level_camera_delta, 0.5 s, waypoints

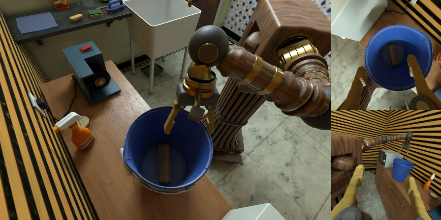R 199 326 861, 19 7 -98, -98 8 -19, 100. L 95 376 211, 0 96 -28, -100 -1 -4, 100. Camera 745, 7 82 57, 100 -8 0

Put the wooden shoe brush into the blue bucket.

done
